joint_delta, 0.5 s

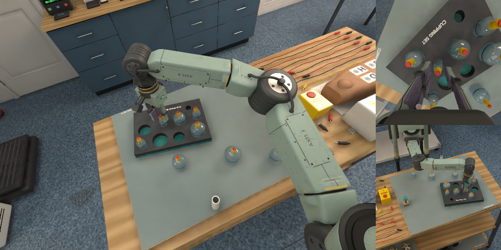R joints 7 104 -82 73 -79 102 -67, 738 308 96, 0 0 -100, -70 -71 0, 31. Torso joints 571. Base. Camera 296 251 624, 57 -5 -82, -25 -96 -11

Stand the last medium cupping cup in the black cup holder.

R504519514496514518499499 B500500500
